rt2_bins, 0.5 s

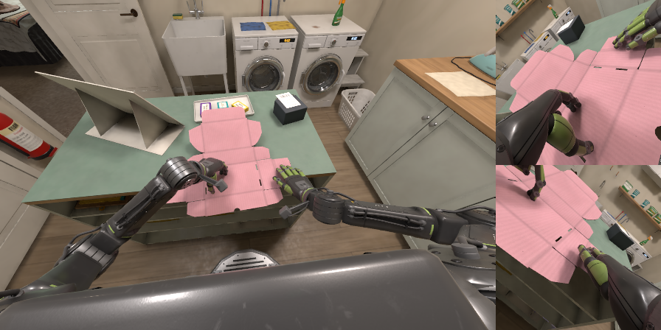R 345 -188 824, 14 2 -99, 98 15 14, 30, tips 55 104 74, 26 143 97, 5 155 100, -18 144 98, -40 122 85. L 404 69 868, -1 -1 -100, -88 47 1, 68, tips 15 -4 125, 24 -89 126, 6 -87 125, -10 -40 66, -21 -39 59. Base. Head -6 55. Camera 91 -8 1402, 57 -6 -82, -11 -99 0

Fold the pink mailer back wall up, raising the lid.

0 155 127 159 125 127 148 192 128 128 128 129 129 126 128 126 129 128 129 126 128 128 128 127 153 153 129 133 144 62 128 128 128 128 128 127 128 130 127 128 128 128 128 128 128 128 128 128 128 128
